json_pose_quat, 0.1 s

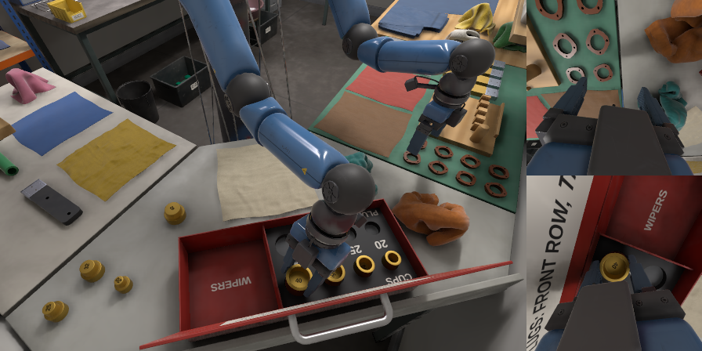R 671 -400 84, 2 -36 -93, -100 -5 0, 50. L 630 100 106, 0 0 -100, 0 -100 0, 94. Base. Camera 782 -570 625, -50 40 -77, 64 77 -2
{"right": {"position": [0.671, -0.400, 0.084], "rotation": [0.126, 0.711, -0.679, 0.132], "gripper": 0.050}, "left": {"position": [0.630, 0.100, 0.106], "rotation": [0.000, -1.000, 0.000, 0.000], "gripper": 0.094}, "base": [0.000, 0.000, 0.000]}

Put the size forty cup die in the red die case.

{"right": {"position": [0.671, -0.400, 0.079], "gripper": 0.040}, "left": {"position": [0.630, 0.101, 0.106]}}
